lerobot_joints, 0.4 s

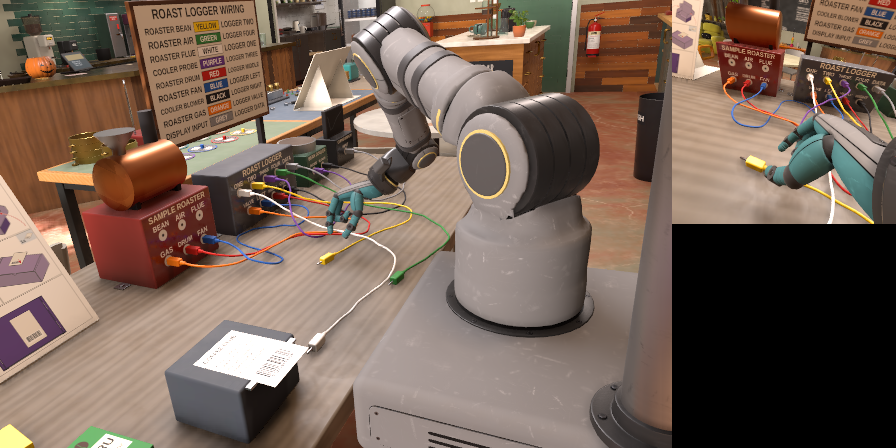R joints 36 64 -34 82 -87 -73 97, 430 -319 53, 16 55 -82, 96 -28 1, 15, tips 13 20 104, 13 58 105, 6 37 62. Torso joints 583. Base. Camera 0 523 448, 43 -82 -37, -90 -43 -8
{"j1.pos": 36.1, "j2.pos": 64.3, "j3.pos": -33.7, "j4.pos": 81.7, "j5.pos": -87.1, "j6.pos": -73.0, "j7.pos": 96.8, "grip.pos": 18, "thumb_x.pos": 12.8, "thumb_y.pos": 20.2, "thumb_z.pos": 104.0, "index_x.pos": 12.8, "index_y.pos": 58.3, "index_z.pos": 105.2, "middle_x.pos": 5.5, "middle_y.pos": 36.9, "middle_z.pos": 62.1, "t1.pos": 583.3, "forward.pos": 0.0, "left.pos": 0.0, "turn_left.pos": 0.0}

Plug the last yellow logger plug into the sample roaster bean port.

{"j1.pos": 34.8, "j2.pos": 68.1, "j3.pos": -30.9, "j4.pos": 81.5, "j5.pos": -84.9, "j6.pos": -70.6, "j7.pos": 93.2, "grip.pos": 18, "thumb_x.pos": 12.7, "thumb_y.pos": 20.3, "thumb_z.pos": 104.1, "index_x.pos": 13.1, "index_y.pos": 58.3, "index_z.pos": 105.7, "middle_x.pos": 5.5, "middle_y.pos": 37.0, "middle_z.pos": 62.3, "t1.pos": 583.3, "forward.pos": -0.1, "left.pos": 0.1, "turn_left.pos": 0.0}
